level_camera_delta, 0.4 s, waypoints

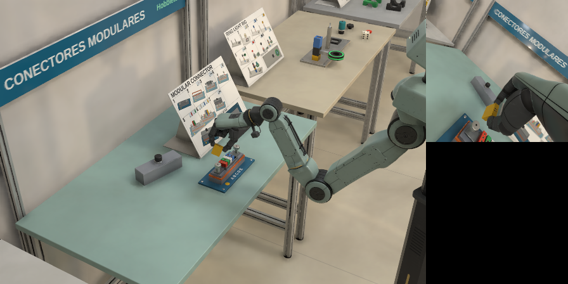R 13 1165 1753, -29 95 13, -90 -31 30, 17, tips 20 29 149, 21 77 150, 8 54 75, -14 52 67. Base. Camera 1335, 0 55 84, 100 1 0

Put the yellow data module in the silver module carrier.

R544521578499524469484t501512498i502489497m500500500r500500500 B500500500
